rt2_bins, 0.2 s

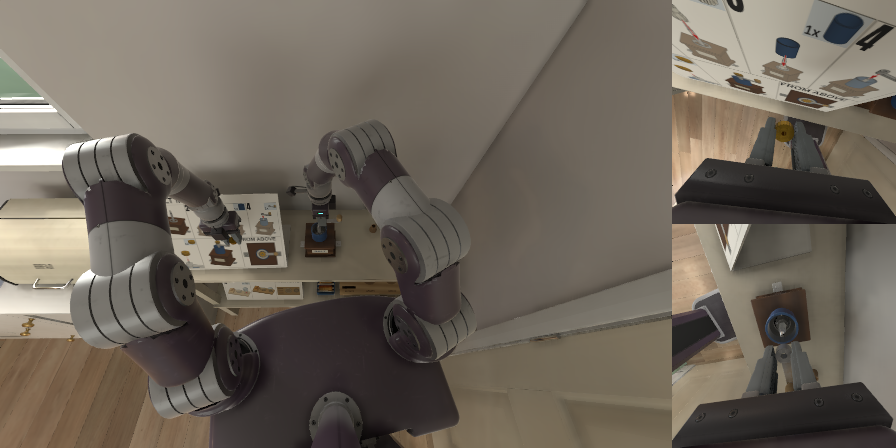R 465 -58 989, 0 -1 -100, 98 -19 0, 23. L 435 233 1005, -1 0 -100, -11 -99 0, 25. Camera 10 -12 1701, 51 -10 -85, -20 -98 0

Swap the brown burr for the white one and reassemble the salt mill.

0 129 137 119 128 128 128 255 128 128 128 128 128 128 254
